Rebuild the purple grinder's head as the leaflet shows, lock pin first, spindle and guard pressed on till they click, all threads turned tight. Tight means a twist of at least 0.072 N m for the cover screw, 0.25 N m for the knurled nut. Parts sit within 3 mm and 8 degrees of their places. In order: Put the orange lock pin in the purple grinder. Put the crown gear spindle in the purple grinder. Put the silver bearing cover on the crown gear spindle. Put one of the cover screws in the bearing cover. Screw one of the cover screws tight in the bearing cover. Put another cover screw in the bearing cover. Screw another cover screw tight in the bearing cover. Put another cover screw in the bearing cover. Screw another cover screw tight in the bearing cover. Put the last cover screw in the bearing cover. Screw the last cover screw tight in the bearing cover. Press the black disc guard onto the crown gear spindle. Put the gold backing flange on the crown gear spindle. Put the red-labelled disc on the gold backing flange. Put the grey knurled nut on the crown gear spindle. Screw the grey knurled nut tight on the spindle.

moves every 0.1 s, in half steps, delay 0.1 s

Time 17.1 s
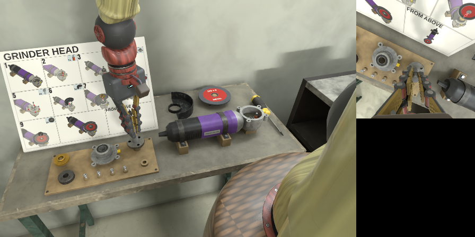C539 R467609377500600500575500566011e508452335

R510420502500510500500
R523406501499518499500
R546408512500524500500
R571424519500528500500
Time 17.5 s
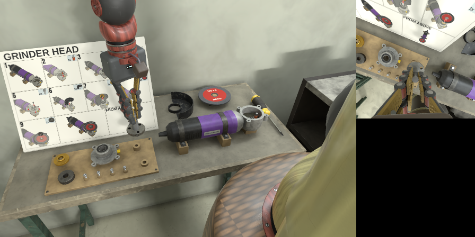C539 R469593378500600500580500560011e515445329

R596456523499528499500
R606480528499528499500
R612496531500528497500
R612498531501528499500
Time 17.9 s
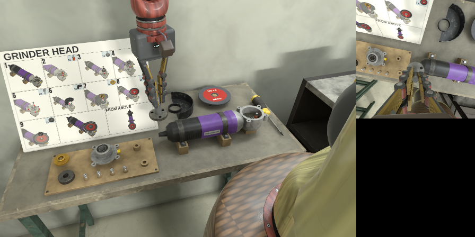C539 R488586382499600499590501544011e527438325

R613496530501528499500
R615496529501528499500
R615496529500526497500
R615498529500526497500
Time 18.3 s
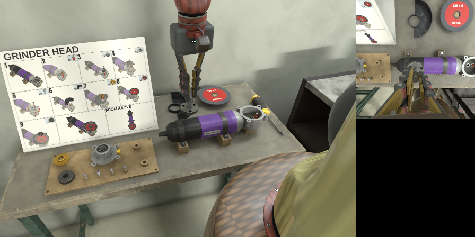C539 R510586388499600500597501525011e536437326

R613498530500528497500
R613498530501528499500
R613498530501528499500
R613498530500526497500
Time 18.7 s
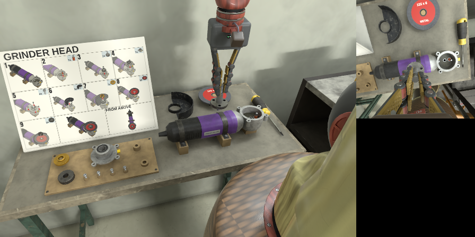C539 R532586394499600500600501507011e544436327

R609502528500526497500
R601504528500524497500
R578512518500520497500
R555516513500512497500
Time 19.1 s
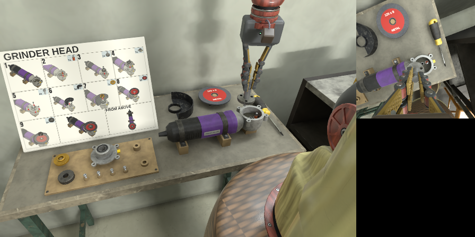C539 R552587400499600500599501490011e552437331

R527514506501506499500
hold
hold
hold
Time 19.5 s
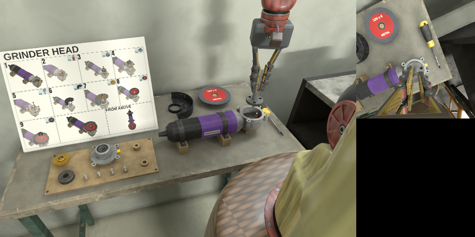C539 R557590401500600500599500485011e555439334

hold
hold
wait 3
R496502487500498500500
R496510477
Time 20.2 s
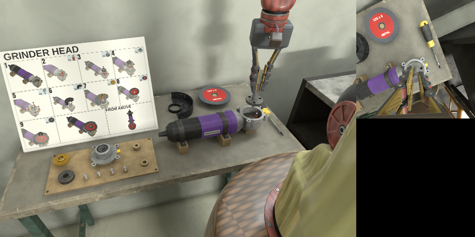C539 R557590401500600500599500486011e555439334

R496522477500498500500
R498530489500498500500
R500530497
R501524499
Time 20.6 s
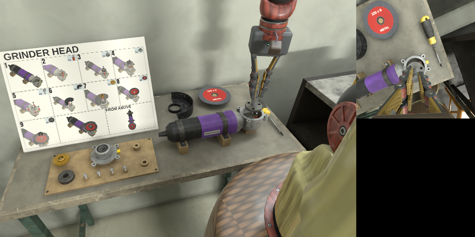C539 R556594398500600500599500487011e554440336

R500510500
hold
hold
hold
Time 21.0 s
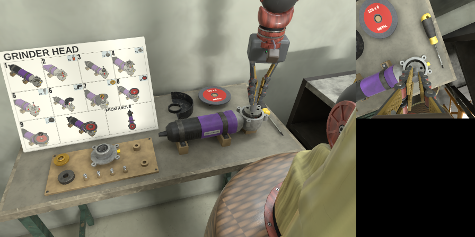C539 R556598398500600500599500487011e555442338

hold
R501498499
R501502499
R501504499
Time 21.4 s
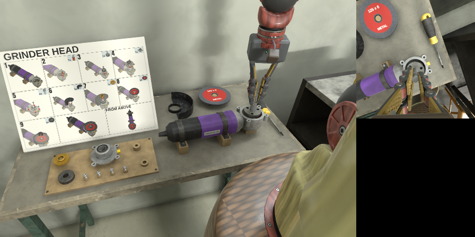C539 R556598398500600500599500487011e555442338

R500506497
R500506497
R500506497
R500504497
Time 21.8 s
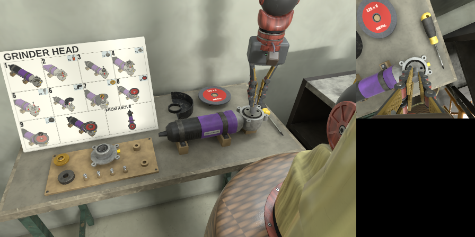C539 R557600398500600500599500487011e555443340

R500504497
R500506497
R500506497
R500496497
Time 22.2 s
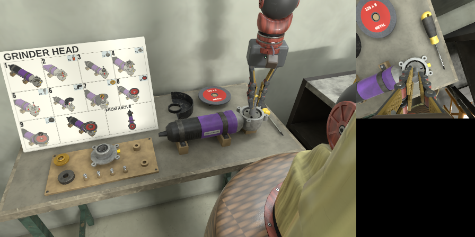C539 R557602398500600500599500487011e555444341

hold
hold
hold
hold
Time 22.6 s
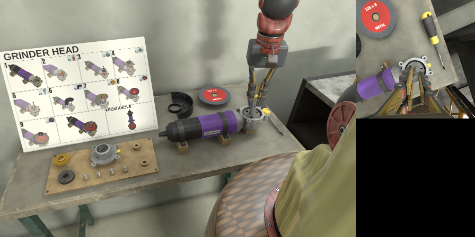C539 R557602398500600500599500487011e555444341

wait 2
R500500497
R500506497
R500510497
R500514497
R500520497
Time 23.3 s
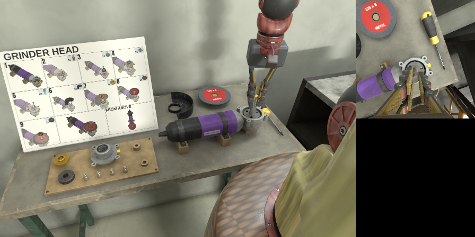C539 R557602398500600500599500487011e555444341

R500524497
R500528497
R502532496
R501498499
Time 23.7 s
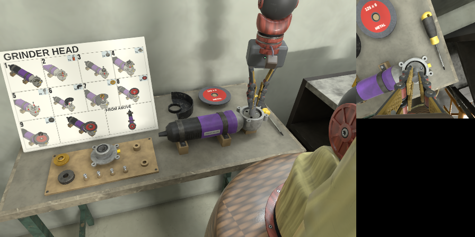C539 R556602398500600500599500488011e555445342

hold
hold
hold
hold
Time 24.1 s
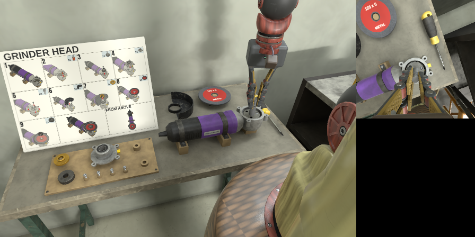C539 R556602398500600500599500488011e555444341

hold
R500494497
R500490497
hold
hold
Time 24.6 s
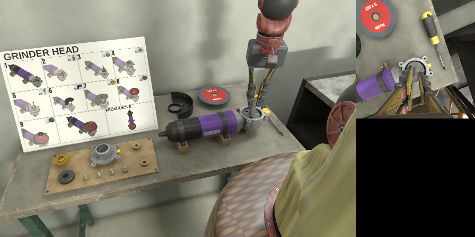C539 R556602398500600500599500488011e555444341

R500494497500500500500
hold
hold
hold
R500496497
hold
hold
hold
R500496497500500500519
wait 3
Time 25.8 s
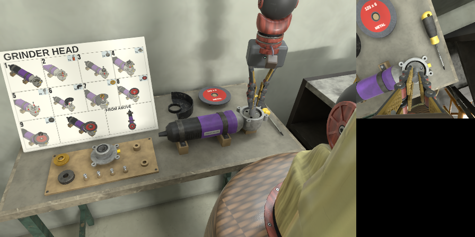C539 R556602398500600500599500488011e555444341

hold
hold
hold
hold
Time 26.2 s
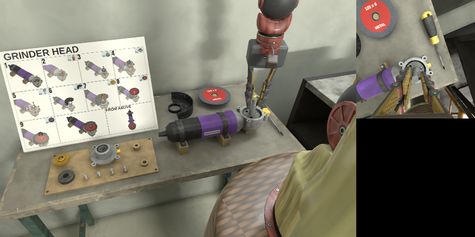C539 R557602398500600500599500488026e555444341

hold
hold
R500472497
R495450494501500499526
R465444488503494500500
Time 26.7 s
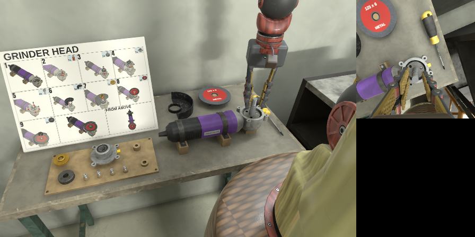C539 R556601398500600499599500488030e555444340

R429462475500488500500
R399482472500484500500
R390498470500482500500
R387508467499480501500
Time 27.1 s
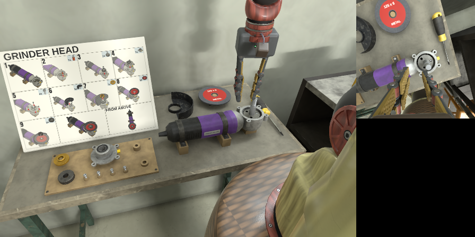C539 R545593395501600501600499494031e549439332

R386510466499480501500
R386508466500480503500
R386508466500482503500
R388508466500482503500
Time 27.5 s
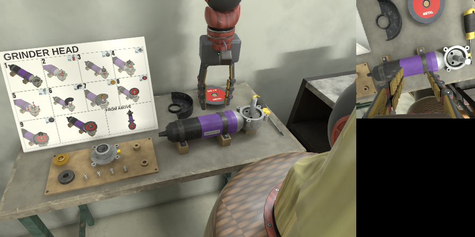C539 R522595389501600500600499508056e540440331

R388510466500480503500
R387510467498480504500
R387510467498482504500
R388510466497482503500
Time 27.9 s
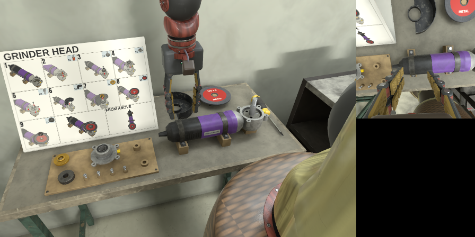C539 R499597383501600501598499521056e529441330

R387508467500480503500
R387508467500480503500
R387508467500480503500
R390510467500482503500
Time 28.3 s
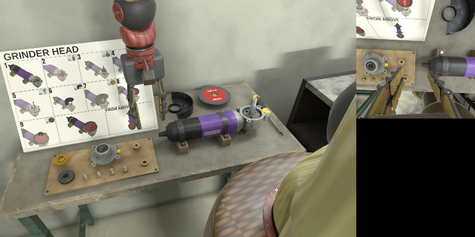C539 R476599377501600501594499533056e517445330

R390512467500482503500
R394520469498482504500
R404528474497482503500
R433536480499486501500
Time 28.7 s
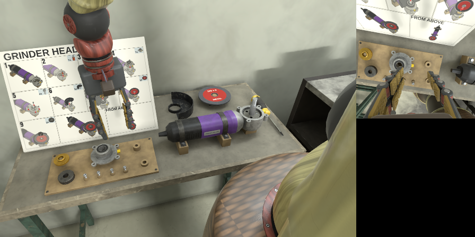C539 R454602371501600501589499545056e505450329

R461536489500490503500
R486524494
R499508499
hold
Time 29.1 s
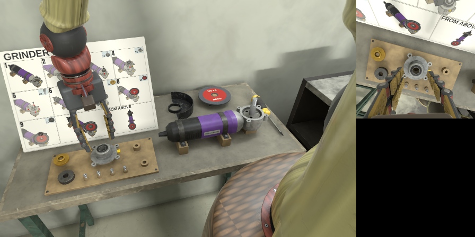C539 R444609368501600500586499551056e496456330

hold
hold
R501518501
R503536503
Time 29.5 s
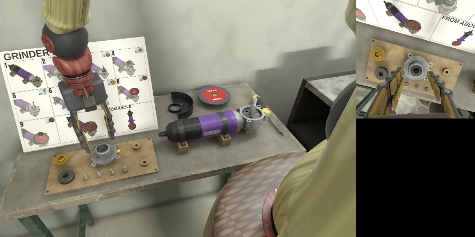C539 R444609368500600500586500551056e496456330

R504546502
R503536500
R504520499
hold
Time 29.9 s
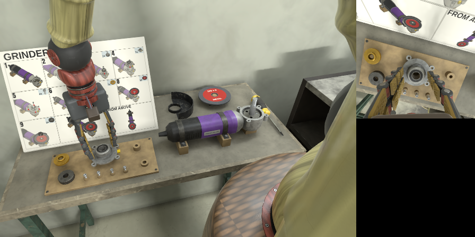C539 R444617369500600500586500551056e493461333

R501496499
R501496499500500500460
R501498499500500500460
R503498500500500500460
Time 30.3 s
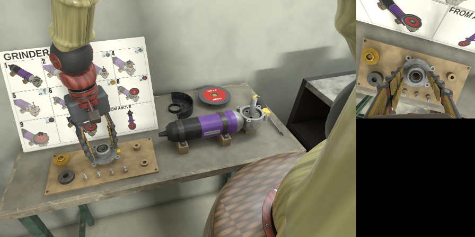C539 R444618368500600500586500551056e492462334

hold
R503496500500500500460
R501496499500500500460
R501496499500500500490
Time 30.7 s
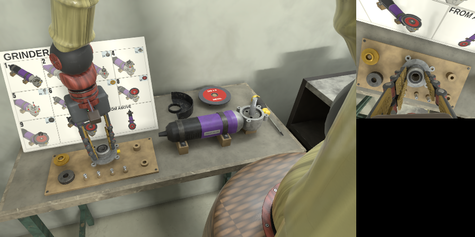C539 R444619369500600500586500551041e492462334

R501496499500500500490
R501496499500500500490
hold
hold
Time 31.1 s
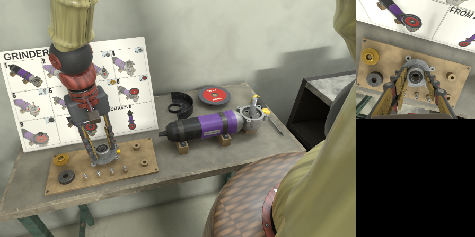C539 R444619368500600500586500551041e492462334

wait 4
R504496499
R506494500
hold
hold
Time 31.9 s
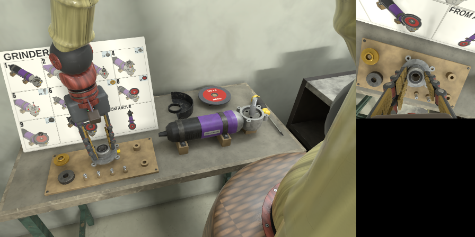C539 R444618369500600500586500551040e492462334

hold
R503472497
R504446499
R515412502
R536398508
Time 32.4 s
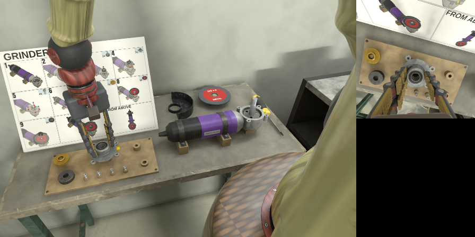C539 R444614369500600500586500551040e495459332

R568408519
R602436529
R624464536
R632478539
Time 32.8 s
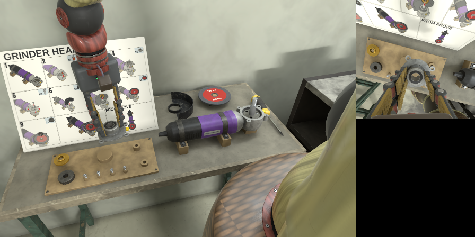C539 R456597372500600500586500551040e508447328

R634486538
R635488537
R635486537
R637486538
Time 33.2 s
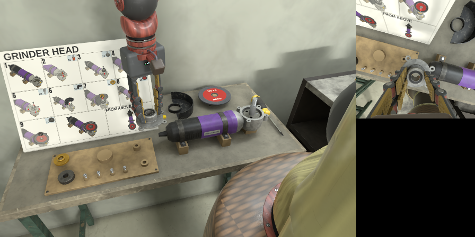C539 R482594379499600499586501551040e523442328

R635486540
R635486540
R635486540
R635486537
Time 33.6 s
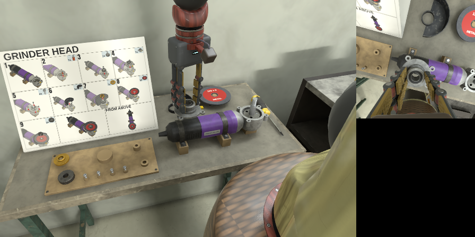C539 R509592387499600499586501551040e536439329

R634486538
R632486539
R628486538
R619488533
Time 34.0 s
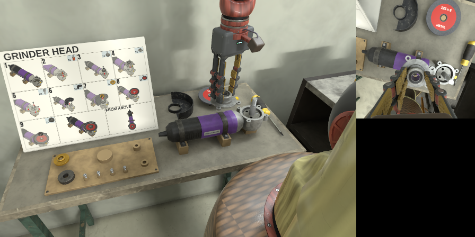C539 R535590394499600499586501551040e546438330

R594492526
R567496518
R535498509
hold
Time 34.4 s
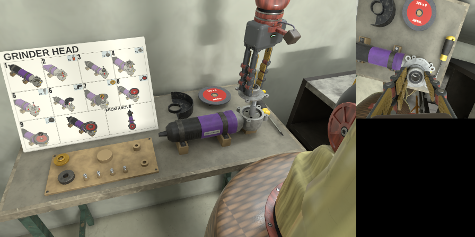C539 R554588399499600499586501551040e554439332

R500496497501500499500
hold
R500496497
R502504493
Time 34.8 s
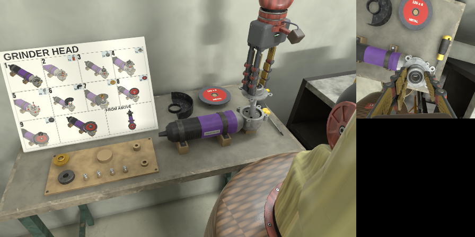C539 R556588400500600500586500551040e554439332

R505512488
R506524486
R505532490
R502536496
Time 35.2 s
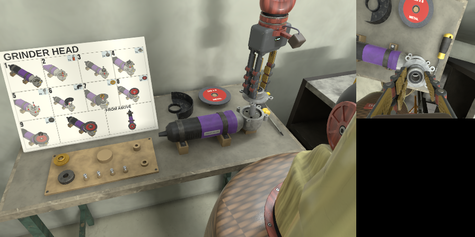C539 R556591398500600500586500551040e554439333

R500532500
R500522497
hold
hold
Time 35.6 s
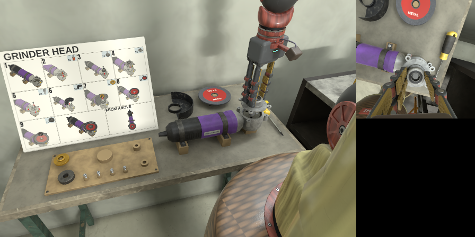C539 R556598398500600500586500551040e555443338

hold
hold
hold
hold
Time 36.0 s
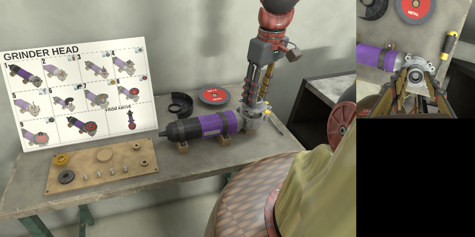C539 R557598398500600500586500551040e555443338

R499496499
hold
R499498499
hold
hold
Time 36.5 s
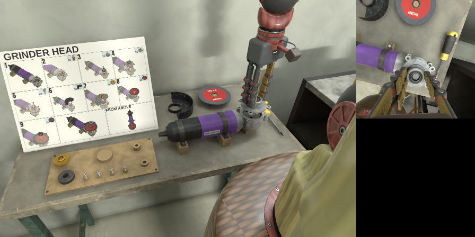C539 R556599398500600500586500551040e554443338

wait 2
R500500497
R500504497
R500508497
R499510499
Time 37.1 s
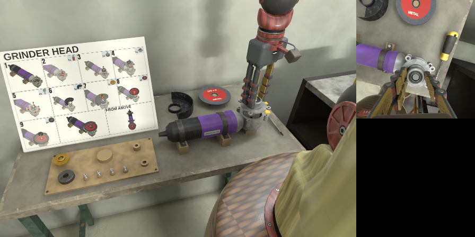C539 R556599398500600500586500551040e554443339

R499510499
R500508497
R500508497
R500508497
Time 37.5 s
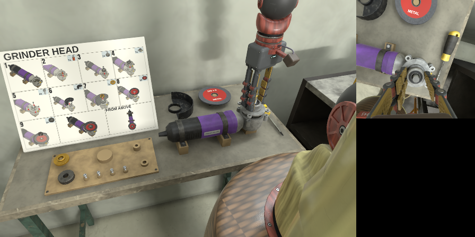C539 R556602398500600500586500551040e554445341

R500508497
R500508497
R500508497
R500508497
